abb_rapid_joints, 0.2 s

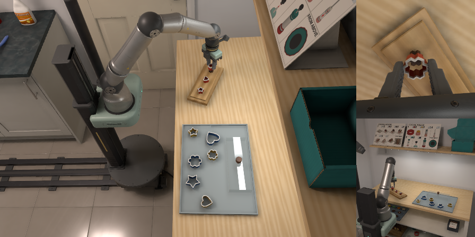R joints -1 32 27 98 -17 54 -2, 534 191 956, 0 0 -100, 60 -80 0, 34. Torso joints 511. Camera 445 -937 2087, -6 57 -82, 100 1 -7
MoveAbsJ [-1.5,32.5,26.6,97.9,-17.3,53.9,-2.0], vmax, fine, tool0;
g_MoveTo 33.8;
Set_torso [510.9];

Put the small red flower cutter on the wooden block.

MoveAbsJ [-1.7,33.2,26.2,98.4,-17.7,52.7,-1.7], vmax, fine, tool0;
g_MoveTo 0.0;
